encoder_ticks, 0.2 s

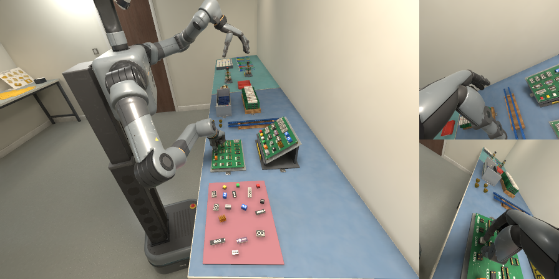R joints 7 54 -61 127 17 -43 21, 367 -63 901, 2 2 -100, 61 79 3, 3, tips 17 30 123, 24 55 121, 6 44 75, -13 40 67. L joints 74 60 -45 123 65 -98 71, 549 96 1323, 0 0 -100, -100 0 0, 96, tips 17 13 122, 29 -106 123, 6 -107 125, -18 -107 121. Torso joints 803. Base. Camera 221 -877 1509, 11 82 -56, 97 -22 -12
2127,2663,1358,3492,2240,1555,2289,3,17,30,123,24,55,121,6,44,75,-13,40,67,2887,2731,1532,3446,2792,935,2859,96,17,13,122,29,-106,123,6,-107,125,-18,-107,121,803,0,0,2048

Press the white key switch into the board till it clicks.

2124,2655,1349,3470,2237,1554,2285,10,17,30,123,25,68,126,6,44,75,-13,40,66,2890,2727,1531,3439,2793,935,2855,96,17,13,122,29,-106,123,6,-107,125,-18,-107,121,802,0,0,2048
